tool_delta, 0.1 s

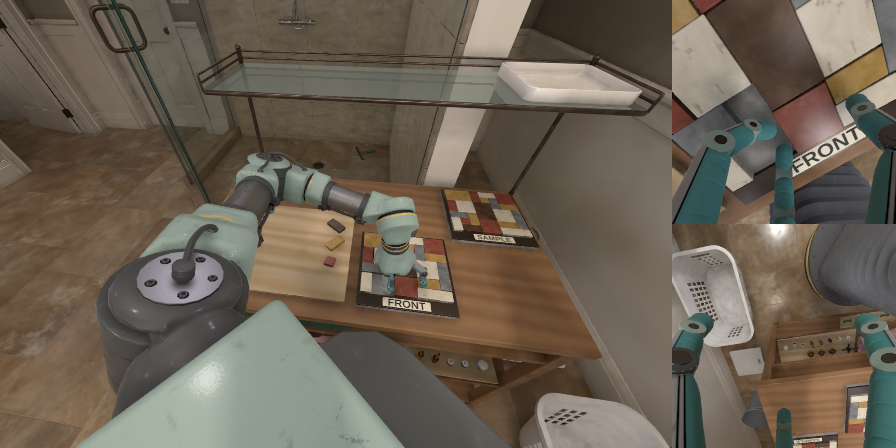R 430 387 -43, 0 100 0, -68 0 73, 142, tips 0 -82 147, 71 41 147, -71 41 147. L 153 587 355, 15 99 -3, 98 -15 -14, 56, tips 0 73 146, 15 -9 146, -15 -9 146. Base. Head 47 46. Camera 622, 0 72 70, 100 0 0

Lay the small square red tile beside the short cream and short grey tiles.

R500500500 L500501491500500500499t500479500i509495486m491495486 B500500500
